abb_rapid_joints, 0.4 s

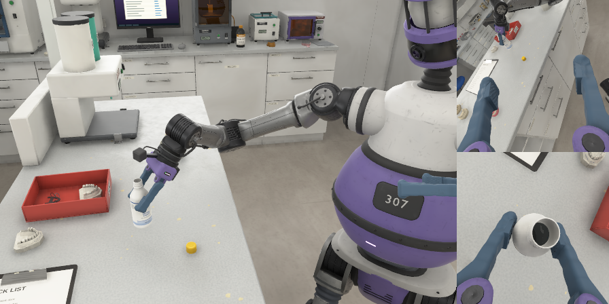R joints 32 57 -10 100 -141 87 36, 564 -529 135, 57 -27 -78, -43 -90 0, 44. L joints 59 33 -30 112 -68 75 -44, 415 56 323, -11 -93 -36, -94 21 -28, 100. Torso joints 263. Camera 1070 109 687, -72 -51 -47, -58 81 0
T_ROB_R: MoveAbsJ [32.0,56.8,-10.4,100.1,-140.8,86.8,35.9], vmax, fine, tool0;
T_ROB_R: g_MoveTo 43.6;
T_ROB_L: MoveAbsJ [59.2,33.1,-30.0,111.5,-67.8,75.4,-43.7], vmax, fine, tool0;
T_ROB_L: g_MoveTo 100.0;
Set_torso [263.0];

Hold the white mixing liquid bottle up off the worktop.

T_ROB_R: MoveAbsJ [31.2,54.9,-11.2,111.0,-131.6,87.1,26.6], vmax, fine, tool0;
T_ROB_R: g_MoveTo 34.4;
T_ROB_L: MoveAbsJ [49.2,29.9,-36.7,114.0,-82.3,60.7,-39.0], vmax, fine, tool0;
Set_torso [264.3];
